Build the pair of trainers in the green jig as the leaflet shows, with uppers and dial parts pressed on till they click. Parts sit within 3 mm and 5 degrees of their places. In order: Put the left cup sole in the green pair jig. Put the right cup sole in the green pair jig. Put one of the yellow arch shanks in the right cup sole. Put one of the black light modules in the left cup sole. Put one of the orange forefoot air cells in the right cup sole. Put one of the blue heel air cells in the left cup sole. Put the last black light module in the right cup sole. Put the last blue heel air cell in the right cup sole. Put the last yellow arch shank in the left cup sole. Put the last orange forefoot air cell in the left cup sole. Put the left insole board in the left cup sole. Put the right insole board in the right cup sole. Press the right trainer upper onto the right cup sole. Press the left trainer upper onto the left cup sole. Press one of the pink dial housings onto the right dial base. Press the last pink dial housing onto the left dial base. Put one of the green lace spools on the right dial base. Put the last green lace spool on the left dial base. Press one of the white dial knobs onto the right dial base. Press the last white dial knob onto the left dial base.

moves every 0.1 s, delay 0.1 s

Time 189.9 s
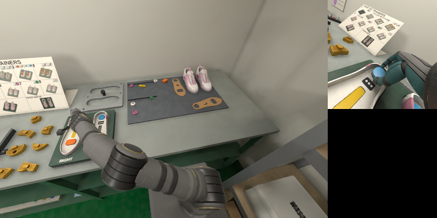C548 R386634346455588516457463583018t512518605i513561606m505538554e480582272 E488548

Rt500497500i500502500
Rt500496500i500502500
Rt500495500i501503500
Ri501502500
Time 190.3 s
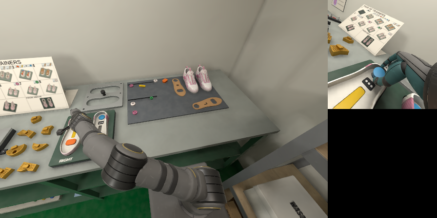C548 R386634346455588516457463583022t512517604i513564606m505538554e480582272 E488548

Rt500495500i500501500
Rt500495500
Ri500499500
Rt499495500
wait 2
R501497500
R502492502t500499501i499499500m500499508
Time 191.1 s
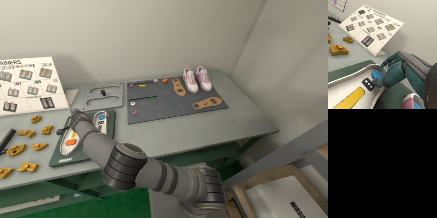C548 R386634345455588516457463583025t512513604i513564606m505538554e481581272 E488548

R506483510499501501500t501506500i500494499
R511477522498503502500t502516498i501486497m500500504
R520481539496506503500t502527492i503475492m500500498
R528491553494508503500t500501500i500501501m500500501
